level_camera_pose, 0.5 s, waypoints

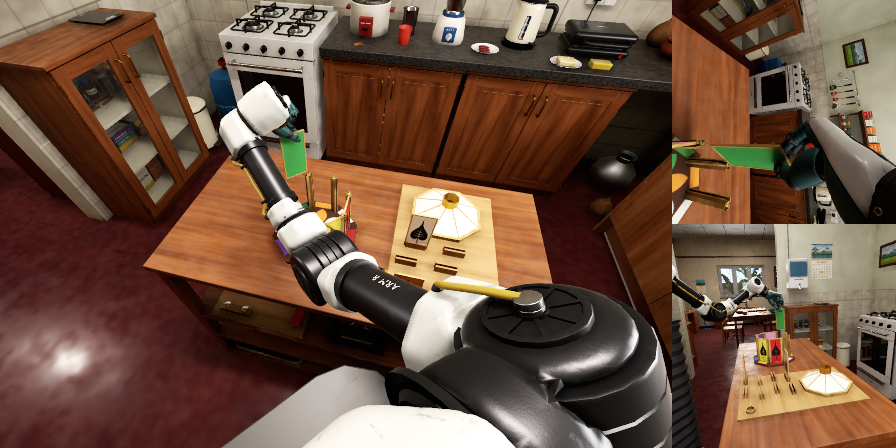R -108 442 660, 45 82 36, -53 -8 85, 0, tips 15 37 124, 23 52 125, 6 52 125, -10 43 56, -22 42 51. Base. Head -35 50. Camera 1542, 0 77 64, 100 0 0
R473611415545582536447492585000t500500500i500500500m500500500r500500500l500500500 B500500500 E500500

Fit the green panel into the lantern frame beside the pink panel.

R472611415545582536447492584000t502515494i498492496m499493496
